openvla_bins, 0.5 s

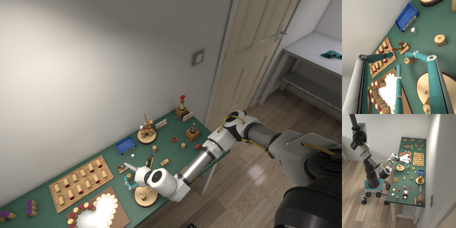R -213 281 886, -63 12 76, 55 76 34, 38, tips 0 -25 200, 22 13 200, -22 13 200. Base. Camera 940, 0 -65 -76

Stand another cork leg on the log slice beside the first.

127 146 150 128 127 127 56 128 128 128 128 128 128 128 128 128 128 128 128
